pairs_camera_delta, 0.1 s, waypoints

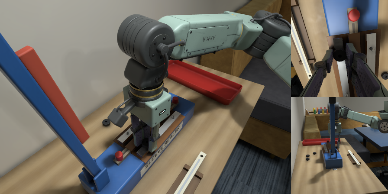R 4 103 455, 2 78 63, -69 -45 57, 24. Base. Camera 461, -2 -77 -63

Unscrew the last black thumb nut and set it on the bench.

position x=+0 y=+0 z=+1 rotation rx=-0.5 ry=-21.7 rz=-17.7 grip=-8 | base forward=+0 left=+0 turn_left=+0.0
